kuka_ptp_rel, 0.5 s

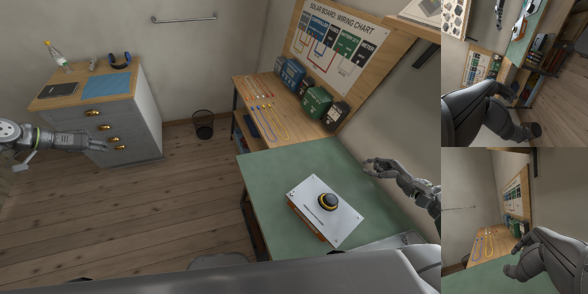R joints -35 44 43 86 118 -43 -19, 379 -558 1033, 55 57 -61, 81 -54 22, 12, tips 13 22 104, 13 57 106, 6 37 62, -8 34 55, -18 33 50. L joints 31 78 -35 92 116 -59 -96, 496 401 1091, 42 3 -91, -9 100 0, 56, tips 13 -5 105, 20 -74 106, 5 -74 106, -8 -34 55, -18 -33 50. Torso joints 873. Base. Head -5 52. Camera 126 -7 1536, 61 -5 -79, -9 -100 0

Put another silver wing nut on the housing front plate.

R: PTP_REL {A1 -15.57, A2 -11.95, A3 8.66, A4 4.84, A5 -3.33, A6 0.81, A7 -5.51}
R: GRIP(12.3)
L: PTP_REL {A1 0.07, A2 -0.10, A3 -0.02, A4 -0.09, A5 -0.07, A6 -0.07, A7 0.01}
L: GRIP(56.4)
